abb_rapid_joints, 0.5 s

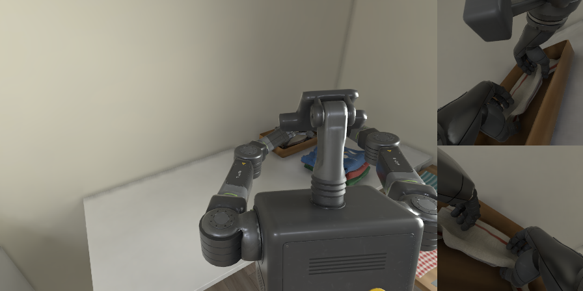R joints 106 23 -98 33 103 -33 -8, 846 -253 26, 25 6 -97, 94 24 26, 36, tips 15 21 124, 21 73 125, 4 71 125, -13 71 122, -28 73 109. L joints 102 -15 -93 30 47 -40 53, 791 -135 29, 35 -9 -93, -91 22 -36, 36, tips 15 -21 124, 21 -72 125, 4 -72 126, -13 -69 122, -28 -73 110. Torso joints 117. Base. Camera -280 227 675, 86 -2 -51, -5 -100 -5
T_ROB_R: MoveAbsJ [105.7,22.9,-97.9,32.6,102.7,-33.4,-8.2], vmax, fine, tool0;
T_ROB_R: g_MoveTo 35.8;
T_ROB_R: Set_thumb [14.8,21.2,124.3];
T_ROB_R: Set_index [21.4,72.8,125.3];
T_ROB_R: Set_middle [4.1,71.2,125.2];
T_ROB_R: Set_ring [-12.9,70.7,121.7];
T_ROB_R: Set_little [-28.0,73.4,109.0];
T_ROB_L: MoveAbsJ [102.5,-15.0,-93.0,29.6,47.1,-40.1,53.1], vmax, fine, tool0;
T_ROB_L: g_MoveTo 36.2;
T_ROB_L: Set_thumb [15.3,-20.8,124.4];
T_ROB_L: Set_index [21.2,-72.4,125.3];
T_ROB_L: Set_middle [4.2,-71.5,125.6];
T_ROB_L: Set_ring [-12.6,-68.8,122.0];
T_ROB_L: Set_little [-28.0,-72.9,109.9];
Set_torso [116.6];
Set_base [0.0,0.0,0.0];

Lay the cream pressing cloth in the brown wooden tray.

T_ROB_R: MoveAbsJ [106.8,25.7,-99.7,38.1,100.4,-32.6,-3.7], vmax, fine, tool0;
T_ROB_R: g_MoveTo 36.2;
T_ROB_R: Set_thumb [15.2,20.8,124.2];
T_ROB_R: Set_index [21.1,72.4,124.9];
T_ROB_R: Set_middle [4.0,71.9,125.1];
T_ROB_R: Set_ring [-12.2,73.1,121.9];
T_ROB_R: Set_little [-28.0,74.1,109.1];
T_ROB_L: MoveAbsJ [103.0,-12.3,-93.4,35.6,45.2,-42.3,56.7], vmax, fine, tool0;
T_ROB_L: g_MoveTo 36.6;
T_ROB_L: Set_thumb [15.4,-20.8,124.2];
T_ROB_L: Set_index [21.1,-72.8,125.5];
T_ROB_L: Set_middle [4.1,-72.8,125.6];
T_ROB_L: Set_ring [-12.3,-73.1,121.7];
T_ROB_L: Set_little [-27.8,-74.7,109.3];
Set_base [0.0,-0.1,0.0];
